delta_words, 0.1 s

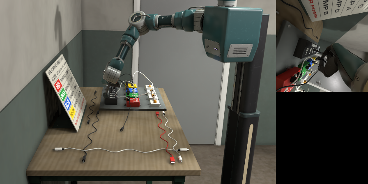R -109 490 1734, 49 49 72, -83 0 56, 1, tips 18 35 106, 18 56 108, 6 45 63, -10 43 56, -22 42 51. Base. Camera 591, 1 29 96, 100 -3 0

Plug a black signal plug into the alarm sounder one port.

R left 16 down 15 away 1 tipaway 0 close 1t500506497i501494497m500500500r500500500l500500501 B500500500
